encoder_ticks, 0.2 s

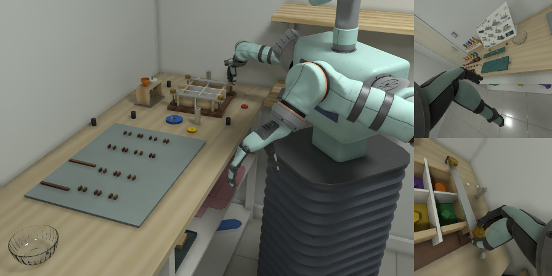R joints -50 37 59 92 59 -77 72, -54 -761 87, 0 0 -100, -17 -99 0, 23, tips 12 20 104, 20 56 106, 6 56 106. L joints 72 88 -44 113 108 -93 73, 483 315 361, 0 0 -100, -100 0 0, 81, tips 13 10 103, 18 -89 104, 3 -90 105. Torso joints 293. Base. Camera 876 921 828, -38 -79 -48, -91 42 2
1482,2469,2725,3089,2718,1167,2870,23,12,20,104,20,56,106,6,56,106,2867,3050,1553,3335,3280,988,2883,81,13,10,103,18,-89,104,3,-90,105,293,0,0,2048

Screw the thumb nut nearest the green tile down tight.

1481,2470,2725,3089,2721,1164,2870,4,15,45,96,18,43,101,5,44,100,2867,3051,1553,3335,3280,989,2882,81,13,10,103,18,-89,104,3,-90,105,293,0,0,2048
